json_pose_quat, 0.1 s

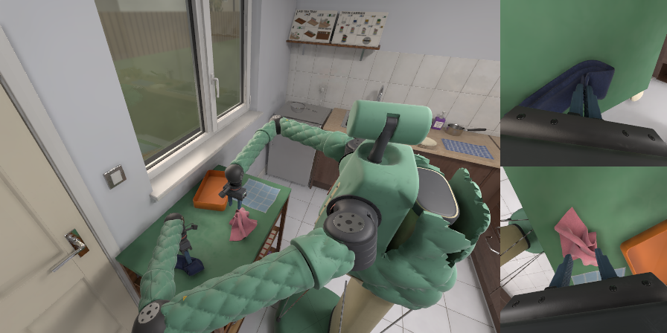R 588 1 982, 0 0 -100, 100 -3 0, 42. L 682 293 835, -38 19 -91, -81 40 42, 5. Base. Camera 179 721 1824, 34 -74 -58, -90 -43 2
{"right": {"position": [0.588, 0.001, 0.982], "rotation": [0.001, -0.718, -0.696, 0.000], "gripper": 0.042}, "left": {"position": [0.682, 0.293, 0.835], "rotation": [0.114, 0.515, -0.830, -0.183], "gripper": 0.005}, "base": [0.000, 0.000, 0.000]}

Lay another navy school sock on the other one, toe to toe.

{"right": {"position": [0.587, 0.001, 0.983]}, "left": {"position": [0.684, 0.292, 0.832], "rotation": [0.117, 0.513, -0.830, -0.188]}, "base": [0.000, 0.000, -0.001]}
